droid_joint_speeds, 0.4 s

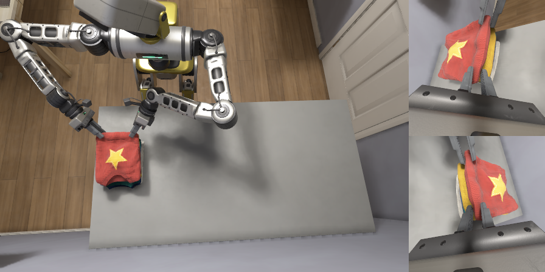R joints 85 96 -100 135 -81 29 -80, 370 -230 925, 49 61 -62, 76 5 65, 19. L joints 94 13 -107 129 -151 67 35, 362 -97 925, 58 -53 -62, -75 -5 -66, 18. Torso joints 363. Base. Camera 630 178 1902, -26 3 -96, -2 100 4

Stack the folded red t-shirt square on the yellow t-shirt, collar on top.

[0.01, 0.02, 0.02, 0.02, -0.01, 0.02, 0.01, 0.75, 0.01, -0.01, 0.02, 0.01, 0.02, 0.02, 0.00, 0.74, 0.000, 0.000, 0.000, 0.000]
